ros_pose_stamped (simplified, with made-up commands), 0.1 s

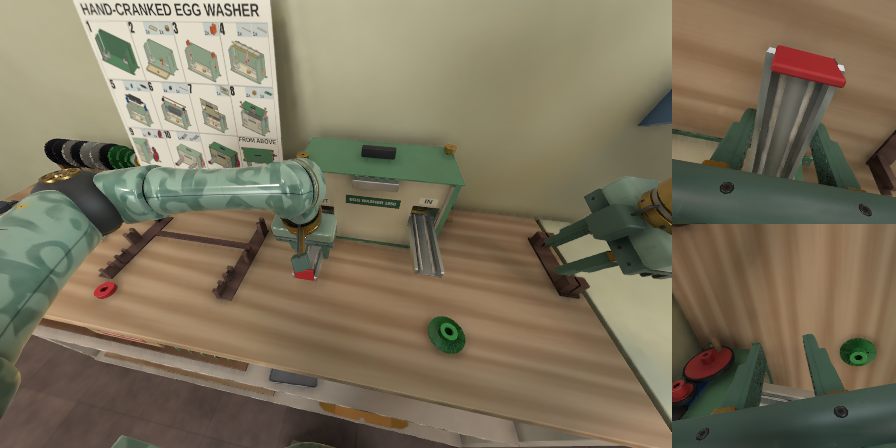R 476 -292 173, 27 14 -95, -96 -8 -28, 37. L 493 126 62, 22 0 -98, -1 100 0, 52. Base. Head 11 45. Camera 198 15 455, 70 13 -71, 19 -98 0
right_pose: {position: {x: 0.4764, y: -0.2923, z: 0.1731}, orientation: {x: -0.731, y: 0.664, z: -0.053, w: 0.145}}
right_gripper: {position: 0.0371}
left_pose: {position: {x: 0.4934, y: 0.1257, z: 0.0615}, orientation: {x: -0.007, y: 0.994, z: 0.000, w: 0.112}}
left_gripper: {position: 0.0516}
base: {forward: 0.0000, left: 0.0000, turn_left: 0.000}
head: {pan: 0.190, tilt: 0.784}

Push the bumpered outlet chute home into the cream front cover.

right_pose: {position: {x: 0.4774, y: -0.2920, z: 0.1726}, orientation: {x: -0.731, y: 0.664, z: -0.052, w: 0.145}}
left_pose: {position: {x: 0.5058, y: 0.1259, z: 0.0610}, orientation: {x: -0.007, y: 0.993, z: 0.001, w: 0.116}}
left_gripper: {position: 0.0416}
base: {forward: 0.0002, left: 0.0000, turn_left: -0.001}
